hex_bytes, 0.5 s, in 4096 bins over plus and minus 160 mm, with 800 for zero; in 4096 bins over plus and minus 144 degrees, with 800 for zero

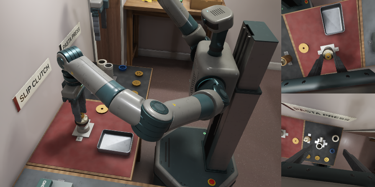R -177 518 1095, 0 100 0, 10 0 100, 128. L -215 677 676, 0 100 0, -19 0 -98, 41. Base. Camera 770, 2 64 77, 100 -4 0

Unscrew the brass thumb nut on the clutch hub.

8008008008008008000008078028037FE7FC75CFE3800800800
